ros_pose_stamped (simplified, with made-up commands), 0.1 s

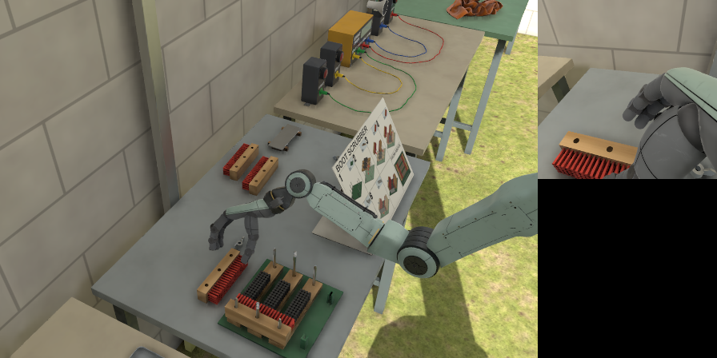R 760 147 910, -1 62 -79, 100 2 0, 76, tips 20 8 149, 28 103 150, 5 104 150, -16 104 145. Base. Camera 199 940 1942, 38 -68 -63, -87 -50 1
pose: {position: {x: 0.7597, y: 0.1474, z: 0.9099}, orientation: {x: -0.662, y: -0.674, z: -0.229, w: 0.233}}
gripper: {position: 0.0759}
thumb: {thumb_x: 0.0197, thumb_y: 0.0084, thumb_z: 0.1485}
index: {index_x: 0.0277, index_y: 0.1031, index_z: 0.1502}
middle: {middle_x: 0.0054, middle_y: 0.1037, middle_z: 0.1496}
ring: {ring_x: -0.0163, ring_y: 0.1039, ring_z: 0.1452}
base: {forward: 0.0000, left: 0.0000, turn_left: 0.000}

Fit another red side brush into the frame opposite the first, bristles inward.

pose: {position: {x: 0.7598, y: 0.1474, z: 0.9024}, orientation: {x: -0.663, y: -0.675, z: -0.230, w: 0.228}}
gripper: {position: 0.0758}
thumb: {thumb_x: 0.0198, thumb_y: 0.0090, thumb_z: 0.1485}
index: {index_x: 0.0277, index_y: 0.1033, index_z: 0.1502}
middle: {middle_x: 0.0055, middle_y: 0.1038, middle_z: 0.1496}
ring: {ring_x: -0.0163, ring_y: 0.1041, ring_z: 0.1452}
